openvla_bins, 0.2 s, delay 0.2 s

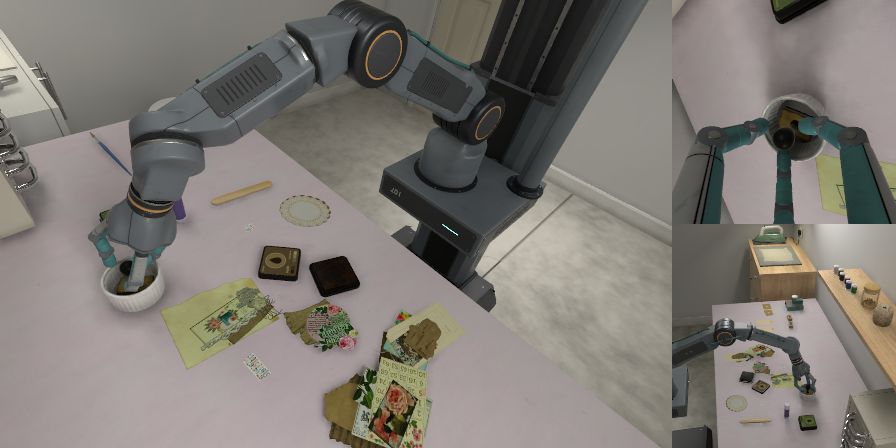R -336 71 608, -50 66 55, 86 44 25, 39, tips 0 -28 146, 24 14 146, -24 14 146. Camera 570, 9 -71 -69

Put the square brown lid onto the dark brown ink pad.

145 112 117 130 134 119 86 128 123 128 132 131 128 124 130 128
